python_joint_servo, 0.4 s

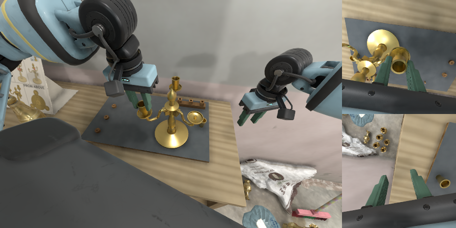R joints 120 22 -98 85 -83 85 -157, 542 -92 128, -1 0 -100, -63 78 0, 45. L joints 128 58 -84 131 -75 95 -96, 371 224 226, 6 -5 -100, -17 98 -6, 29. Torso joints 432. Base. Head 26 50. Camera 169 33 498, 58 28 -76, 43 -90 0
right.servo_j([2.102, 0.382, -1.710, 1.477, -1.448, 1.491, -2.737])
right.gripper.move(0.045)
left.servo_j([2.239, 1.013, -1.469, 2.282, -1.307, 1.653, -1.678])
left.gripper.move(0.029)
torso.move(0.432)
base.move(0.000, 0.000, 0.000)
head.move(0.449, 0.869)

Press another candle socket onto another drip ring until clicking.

right.servo_j([2.102, 0.380, -1.709, 1.470, -1.447, 1.493, -2.742])
left.servo_j([2.212, 1.020, -1.481, 2.289, -1.337, 1.630, -1.683])
left.gripper.move(0.017)
